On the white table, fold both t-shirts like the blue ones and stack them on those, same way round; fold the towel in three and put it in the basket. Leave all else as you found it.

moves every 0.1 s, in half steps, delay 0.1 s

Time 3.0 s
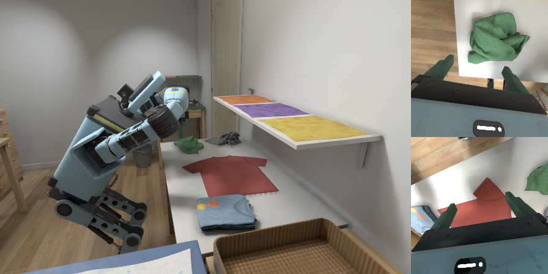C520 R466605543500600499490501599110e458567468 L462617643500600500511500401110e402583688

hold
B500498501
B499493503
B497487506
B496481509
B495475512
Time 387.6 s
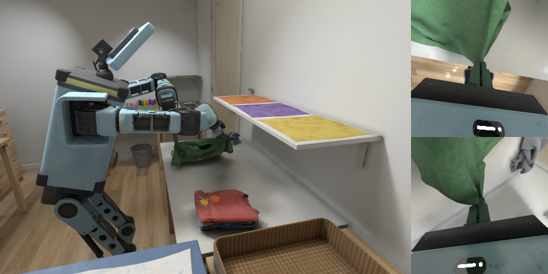C520 R527620564549574546479458588002e482567463 L460620548513599504523501403002e432545615

R515520464503500500500 L515520464512500501500
R515518464 L515518464512500501500e531502443
R515518464 L514518465510500503500e528502441
R516516467502500501500 L513516467509500502500
R514518468 L514516468509500502500
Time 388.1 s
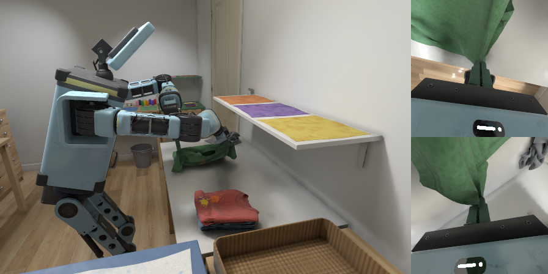C520 R531625553549573547479457588002e483570454 L464626538511598514523512403002e441546599

R512514471 L514514473509500502500
R510512475 L511512476507500501500
R507508485 L507508485
R504502495501500498500
hold
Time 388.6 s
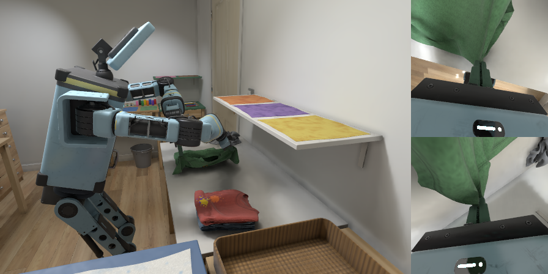C520 R534629547549573548479457588002e483571449 L467629531510598520523517404002e444549591

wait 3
R500500500
hold
hold
Le500512503
Le500536510
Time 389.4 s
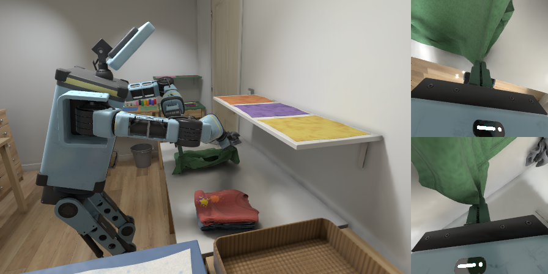C520 R534629547549572548479456587002e483571449 L467629532510598520523517404002e444549592

Le499554514
L500500500e497562513
Le497562510
Le495562506
R501500496 L501500496e496554499
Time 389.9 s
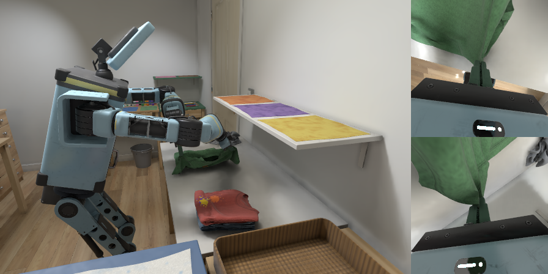C520 R534629547549573548479456588002e483571449 L467629532510598520523517404002e443566595

R503502487500500503500 L504502485503500500500e501530483
R504508475500498503500 L506508476504500501500
R506510469500498503500 L506510469504500501500
R506512466499498504500 L504510468504500501500
R506510469499498504500 L506510466
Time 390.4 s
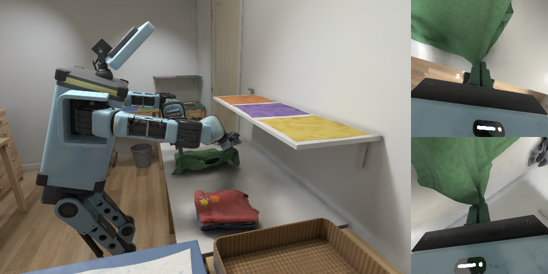C520 R535630542547574548479456587002e483571444 L468630526509597522523520405002e444570588

R507512468499498504500 L506514466503500502500
R506516466499498504500 L506516466506500502500
R507516465499498504500 L507516465
R507518465499498504500 L508518463503502500500
R508518461501498506500 L508518463
